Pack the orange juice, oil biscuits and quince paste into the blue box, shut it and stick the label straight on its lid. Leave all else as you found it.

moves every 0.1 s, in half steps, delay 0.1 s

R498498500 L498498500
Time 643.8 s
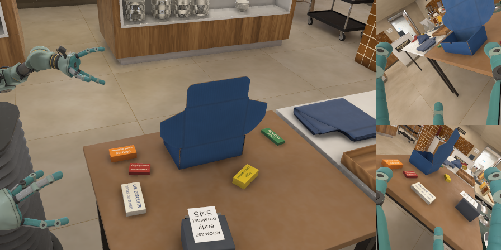C534 R424661409573507568568496427142t500418647i571541647m429541647e330704362 L419654564597507478478499403142t500582647i571459647m429459647e306687597

B500501499
B501505496
B502509492
R498496502 L498498502 B504514489
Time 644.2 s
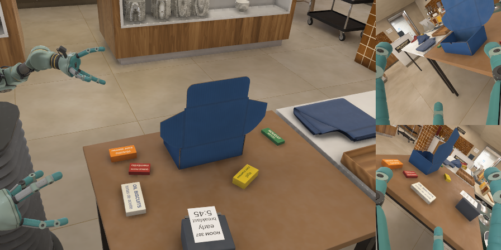C534 R424661409574507567567497426142t500418647i571541647m429541647e329704362 L420654564597507477477499403142t500582647i571459647m429459647e307687598

B505519485
B506524481
B507528477
B509532474
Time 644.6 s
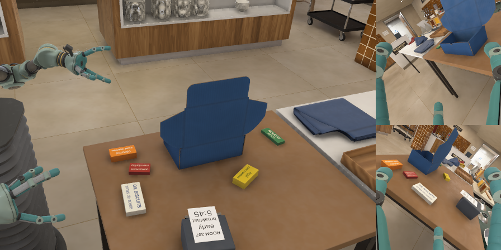C534 R421661413577507563564497423142t500418647i571541647m429541647e325704369 L425654568596507472472499404142t500582647i571459647m429459647e313687606

B510537470
B511541467
B512544464
B513548461
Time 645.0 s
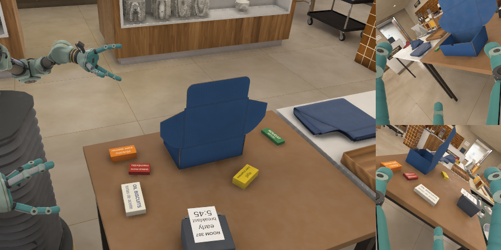C534 R416661422583507555555496417142t500418647i571541647m429541647e315704390 L436654576592507462462499407142t500582647i571459647m429459647e330687626

B514552458
B516555455
B517558452
B517561450
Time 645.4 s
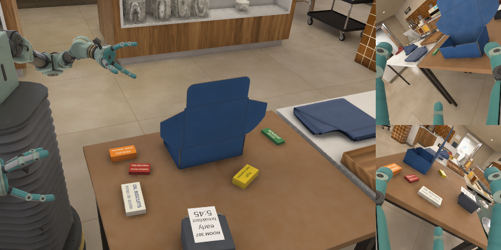C534 R411661432589507545546496411142t500418647i571541647m429541647e308704408 L448654582588507452452499412142t500582647i571459647m429459647e346687642

B518563448
B519565446
B520568445
B520570443
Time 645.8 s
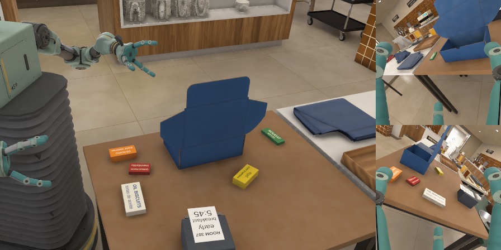C534 R407661445595507531531496405142t500418647i571541647m429541647e301704437 L467654589579507439439499421142t500582647i571459647m429459647e374687663

B521571442
B522572441
B522573440
B522573439
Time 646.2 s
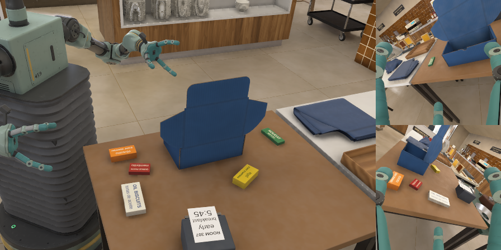C534 R405661464599507512512496401142t500418647i571541647m429541647e300704481 L491654593566507425425499434142t500582647i571459647m429459647e419687685

B522573439
B522574440
B521574440
B521573440
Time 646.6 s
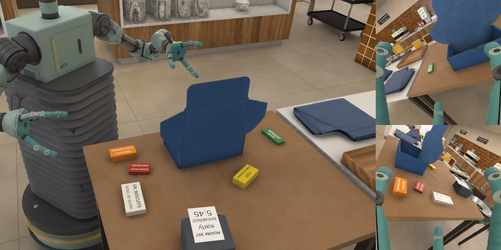C534 R406661481600507494494496400142t500418647i571541647m429541647e305704516 L514654592551507414414499449142t500582647i571459647m429459647e459687696

B522572441
B521571442
B520569443
B520567444
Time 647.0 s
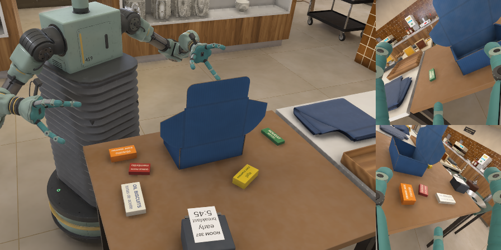C534 R409661495597507479479496402142t500418647i571541647m429541647e314704541 L533654589538507408407499462142t500582647i571459647m429459647e490687699

B520565446
B518563448
B517561451
B516558453
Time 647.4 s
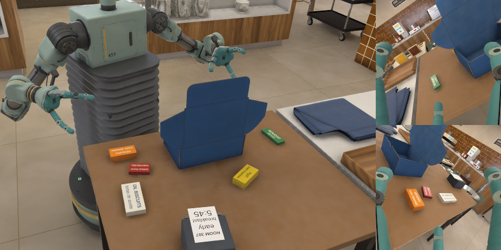C534 R414661509593507464464496407142t500418647i571541647m429541647e328704570 L551654581522507403403499477142t500582647i571459647m429459647e527687698

B516555455
B515551458
B513548461
B512544464
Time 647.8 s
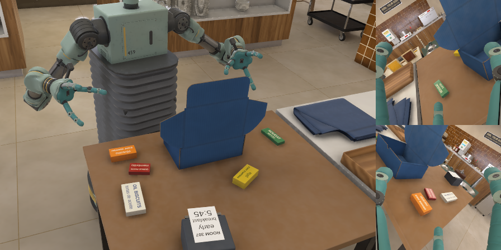C534 R421661519587507452452496412142t500418647i571541647m429541647e343704592 L566654574510507401400499490142t500582647i571459647m429459647e558687692

B511540467
B510536470
B508532474
B507528477
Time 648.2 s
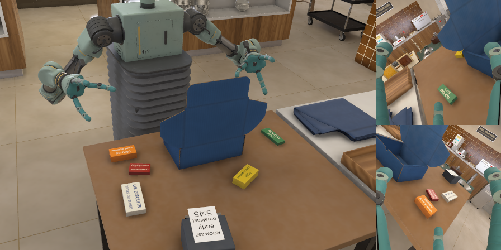C534 R426661527582507444444496417142t500418647i571541647m429541647e356704607 L576654567500507400400499500142t500582647i571459647m429459647e580687685

B506523481
B505519485
B503514489
B502509492
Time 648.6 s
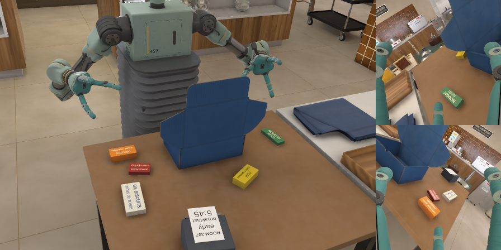C534 R429661530579507440440496420142t500418647i571541647m429541647e365704615 L581654563495507400400499505142t500582647i571459647m429459647e592687680

hold
hold
hold
hold
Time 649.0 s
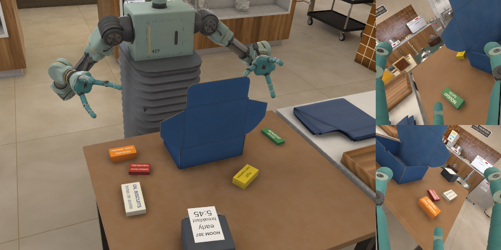C534 R429661531579507439439496421142t500418647i571541647m429541647e366704617 L581654562494507400400499506142t500582647i571459647m429459647e595687678

hold
R503492475503498508500t500502500i499499500m501499500 L501486494505502507500t500498500i498501500m502501500
R503488447508498513500t500510500i492495500m508495500 L500474484512504517500t500490500i491505500m509505500
R506502410511496523500t500512500i490494500m510494500e449438388 L500466470520508528500t500488500i490506500m510506500
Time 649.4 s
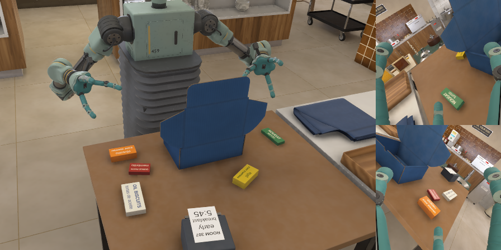C534 R430661529579509439439496421142t500419647i570540647m430540647e366703616 L581653561493508401400497506142t500581647i570460647m430460647e595687678

R509522386516496528500t500511500i491495500m509495500e457432374 L499468462524510533500t500489500i490506500m510506500
R512538373516496532500t500507499i491495499m509495499e469428371 L501472458527510537500t500493500i491505500m509505500
R513546371517496534500t500506500i492496500m508496500e479426374 L501474458529510539500t500494500i490506500m510506500
R516550375517498534500t500505500i497498500m503498500e492426376 L499478458529510541500t500495500i490506500m510506500
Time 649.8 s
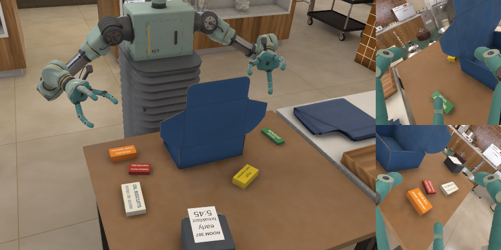C534 R432666508577529444443493418114t500434647i556532647m444532647e357689591 L581648554484522404404474510113t500566647i555468647m445468647e604676666

R520552374517500534500t500502500i499500500m501500500e508432376 L497478458527510541500t500494500i490506500m510505500
R526552376517504534500t500504501i488493500m512493500e528442375 L495478458527510539500t500493500i490506500m510506500
R532552375517506534500t500499500i498499500m502499500e552454374 L494478456527508539500t500492500i490506500m510506500
R545546377517512534500t500504500i494497500m506497500e577468375 L494478456527508539500t500492500i490506500m510506500
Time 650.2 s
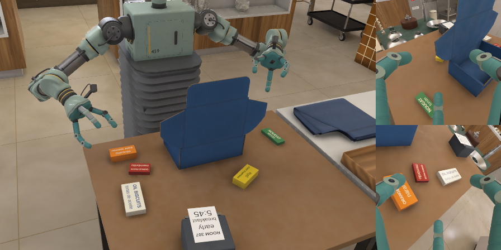C534 R435675489571546447444491418103t500438647i550529647m450529647e359681575 L581646547474531408412453509093t500559647i545474647m455474647e607672656

R557538382517518534500t500501500i504502500m496502500e601476374 L492478455527508541500t500492500i490506500m510506500
R575524391515524534500t500501500e621480377 L490478455527508541500t500491500i489506500m510506500
R588510402513530537500e638476381 L486476455527506541500t500492500i489506500m511506500
R598494413511532537500e651466388 L484474456527506541500t500489500i495503500m505503500
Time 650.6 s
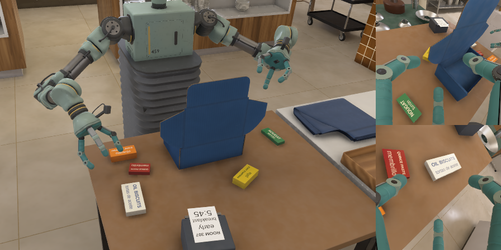C534 R446683467552566445437486424105t500439647i552530647m448530647e378675550 L579642538461538416428431502064t500548647i531482647m468482647e608666640

R603486420511532539500e664456396 L482474456527504541500t500488500i495503500m505503500
R601484422511528539500 L480472456527504541500t500488500
R597490425511524537500 L478472454527504541500t500497499i494503498m506503498
R577506438508518531500 L478472454527504541500t500487496i482510493m518510493
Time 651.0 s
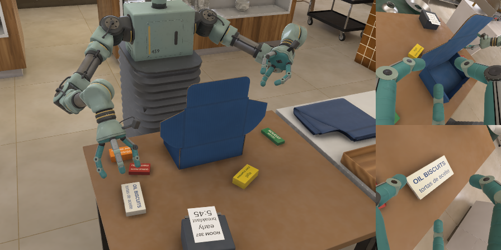C534 R461682453526578444429476434105t500439647i552530647m448530647e405667535 L575639531449540424446416491048t500535647i526485647m473485647e606662627

R555520457505512522500 L478474456527504539500t500497499i497502499m503502499
R529522476 L476474457529504539500t500488497i489506496m511506496
R513512492501502504500 L476474459529504539500t500502502i510495503m491495503
R504502499 L476474459529504541500t500502502
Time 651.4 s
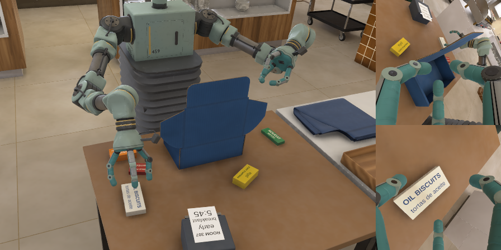C534 R467685447515582445428471437106t500439647i552530647m448530647e417663531 L572635524439540431464409480028t500527644i517490643m483490643e603658619

L480476458527504541500
L482480458527504541500
L482480458527506539500m498499501
L479482460529506539500
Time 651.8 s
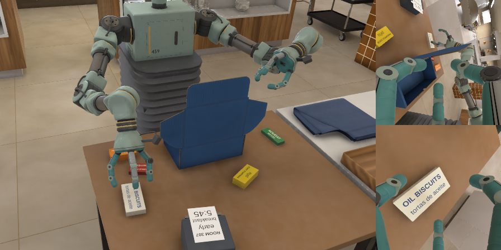C534 R468686447515582445428471437106t500439647i552530647m448530647e418663531 L569632517428534439485407465044t500530647i526485646m474485646e599654609

L475484461527506537500
L473490465522504531500
L472494471517502522500
L480496482510502513500
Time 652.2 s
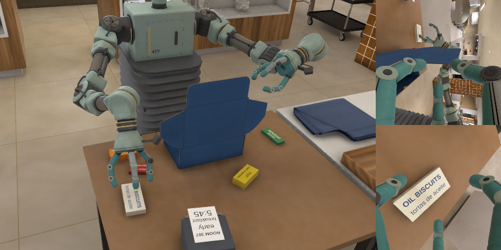C534 R468686447516582445428471437106t500439647i552530647m448530647e418663531 L564630510420527447503413451045t500531647i526485646m473485647e592649599

hold
hold
hold
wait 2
L496498502
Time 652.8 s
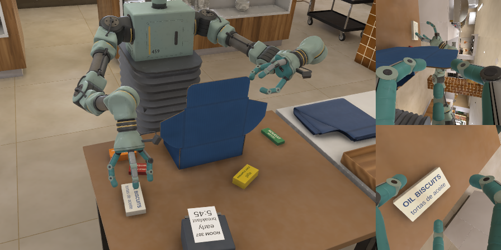C534 R468686447516582445428471437106t500439647i552530647m448530647e418663531 L563629508419526448505414449045t500531647i526485646m473485647e591648598

R499494504 L495496505
hold
hold
L499496504
hold
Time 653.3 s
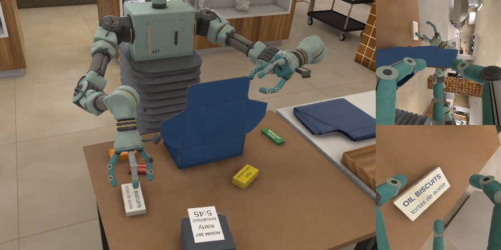C534 R468685447516582445428471437106t500439647i552530647m448530647e418663531 L563629509419526448505414449045t500531647i526485646m473485647e591649598

R498496502
hold
R500506498t500510500i494496500m506496500
R501524490t500513500i491495500m509495500
R504544483i491495500m509495500
R503554479t500506500i490495500m510495500
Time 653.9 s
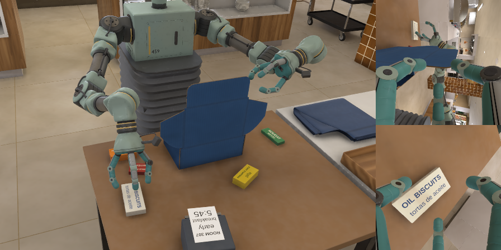C534 R468689445516582445428471437087t500450647i545526647m455526647e419664531 L563629509419526448505414449045t500531647i526485646m473485647e591649598

R504554483t500503500i490494500m510494500
R503546490t500503500i490494500m510494500
R500534498t500509500i489494500m511494500
Rt500512499i495497499m500500499
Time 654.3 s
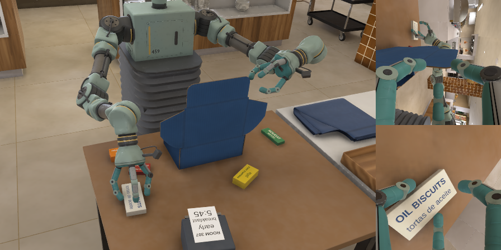C534 R469697443516582445428471437070t500453647i535520647m464521647e420665532 L563629509419526448505414449045t500531647i526485646m473485647e591649598

Rt500512499i495497499
Rt500502499i496498499m505495499
R498498502500502500500t500502499i492495498m515489497
Rt500505498i488493496m521486494
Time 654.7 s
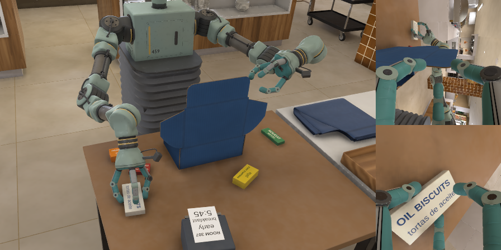C534 R469698443516582445428471437058t500460647i528516646m467521647e421667532 L563629509419526448505414449045t500531647i526485646m473485647e591649598

Rt500509498i489494496m517488495
Rt500513497i491495497m514488495
Rm509486496
hold
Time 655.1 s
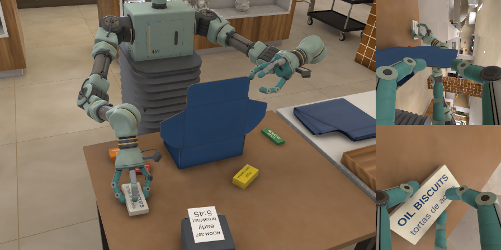C534 R469698443515582445428471437046t500459646i516509642m475521646e421667532 L563629509419526448505414449045t500531647i526485646m473485647e591649598

Ri499500500m507484496
hold
hold
R495472511500496500500
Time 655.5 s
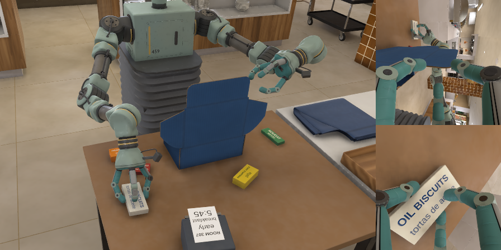C534 R469698443515582445428471437046t500459646i515509642m474521646e421667532 L563629509419526448505414449045t500531647i526485646m473485647e591649598

R489448526500490500500m507483496
R479432555500478500500
R471432584502468500500
R470444607504458499500
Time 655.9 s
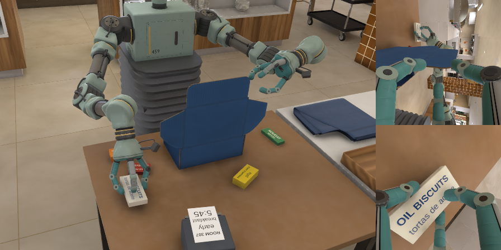C534 R466690450521582447434471430046t500459646i515509642m472520646e413667533 L563629509419526448505414449045t500531647i526485646m473485647e591649598

R475452616504454499500
R485458619504452499500
R499460619504452499500
R516456619506452497500
